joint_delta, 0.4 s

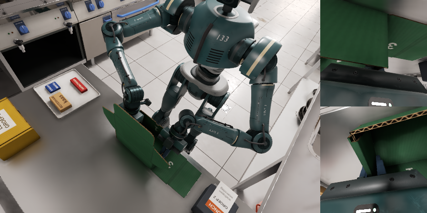R joints 80 22 -100 89 70 -71 71, 499 -59 27, 19 2 -98, -2 100 1, 16. L joints 39 36 -59 112 21 -83 62, 497 147 34, 57 2 -82, -2 100 0, 2. Torso joints 461. Base. Camera 798 281 806, -51 -33 -79, -67 73 13

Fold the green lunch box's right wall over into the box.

R499495498489504492492488 L499500498498497501499498 T499 B500500500
